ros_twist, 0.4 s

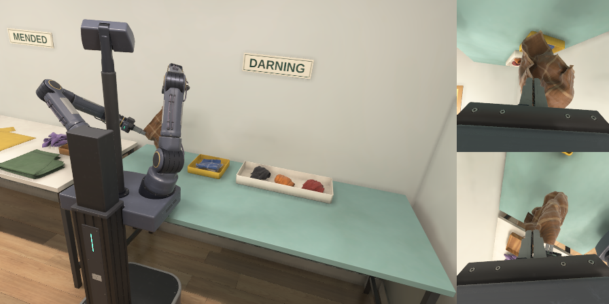R 514 36 423, 20 32 -93, -85 -42 -33, 2. L 443 152 254, 33 -83 -45, 93 36 1, 2. Base. Camera -981 -722 861, 89 22 -40, 27 -96 8

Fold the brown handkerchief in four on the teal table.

right_twist: {linear: {x: -0.027, y: 0.000, z: -0.026}, angular: {x: -0.01, y: 0.18, z: -0.39}}
right_gripper: {position: 0.003}
left_twist: {linear: {x: -0.004, y: 0.071, z: 0.021}, angular: {x: 0.31, y: 0.09, z: -0.15}}
left_gripper: {position: 0.004}
cmd_vel: {linear: {x: 0.000, y: 0.000}, angular: {z: 0.000}}
